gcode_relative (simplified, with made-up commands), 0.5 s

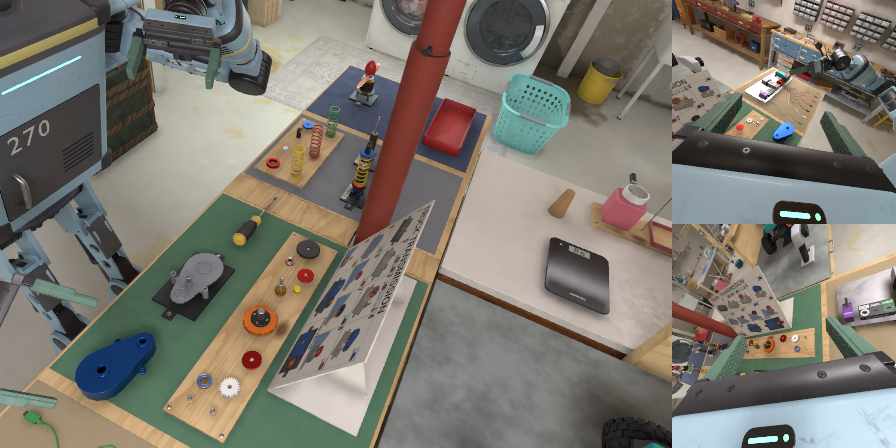R 510 -366 332, 77 41 -48, 22 -89 -40, 110. L 381 27 480, 41 -87 -29, -90 -43 0, 110. Base. Camera 841 -521 884, -17 68 -71, 91 39 16

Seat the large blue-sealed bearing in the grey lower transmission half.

T1 G91 G1 X27.3 Y66.6 Z-95.6 A-5.3 B9.8 C5.8 S110.0
